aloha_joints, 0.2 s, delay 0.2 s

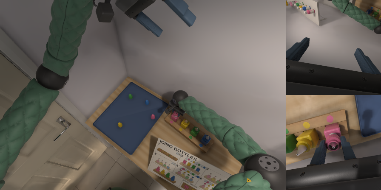R joints 87 49 -115 92 -94 62 -106, 803 -357 127, 0 0 -100, 50 87 0, 34. L joints 91 -5 -35 87 -95 97 -115, 660 -281 911, 0 -75 -67, 42 61 -68, 110. Torso joints 923. Base. Camera 335 -315 1169, 46 17 -87, 25 -97 -6
[1.583, -0.095, -0.606, 1.517, -1.651, 1.687, -2.001, 1.00, 1.522, 0.864, -2.016, 1.609, -1.638, 1.086, -1.852, 0.31, 0.923, 0.000, 0.000, 0.000]

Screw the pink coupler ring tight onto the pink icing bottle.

[1.583, -0.095, -0.606, 1.517, -1.651, 1.687, -2.001, 1.00, 1.505, 0.861, -2.013, 1.601, -1.650, 1.072, -1.697, 0.22, 0.923, 0.000, 0.000, 0.000]
